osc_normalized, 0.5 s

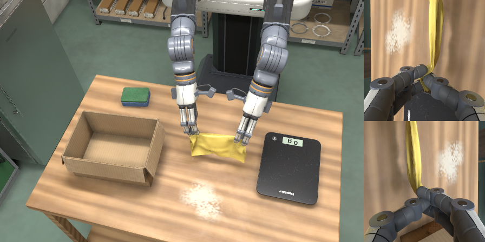R 748 6 111, 49 21 -84, 86 0 50, 0, tips 0 0 144, 12 -2 146, -12 1 145. L 746 151 112, 50 -19 -85, -86 -1 -51, 0, tips 0 7 146, 12 -4 148, -12 -6 147. Camera 1315 209 991, -54 -22 -81, -27 96 -9

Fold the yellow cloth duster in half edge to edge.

[-0.537, 0.004, -0.272, 0.007, -0.088, 0.000, 1.00, 0.000, -0.005, 0.001, 0.000, 0.000, 0.001, 0.000, 0.002, 0.001, -0.529, 0.001, -0.276, 0.001, -0.089, -0.004, 1.00, 0.000, 0.000, 0.000, 0.000, 0.000, 0.000, 0.000, 0.000, 0.000]
